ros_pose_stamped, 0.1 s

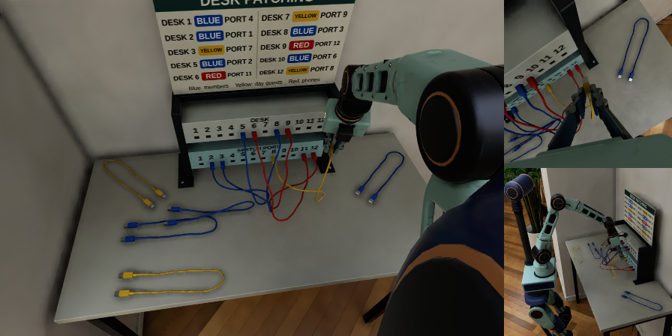R 580 24 224, 31 -5 -95, -17 -99 0, 13. Base. Camera -2 252 820, 64 -1 -77, 1 -100 2
pose: {position: {x: 0.5800, y: 0.0242, z: 0.2236}, orientation: {x: 0.984, y: -0.082, z: 0.160, w: 0.014}}
gripper: {position: 0.0128}
base: {forward: 0.0000, left: 0.0000, turn_left: 0.000}

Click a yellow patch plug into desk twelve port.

pose: {position: {x: 0.5979, y: 0.0283, z: 0.2316}, orientation: {x: 0.987, y: -0.005, z: 0.161, w: 0.001}}
gripper: {position: 0.0067}
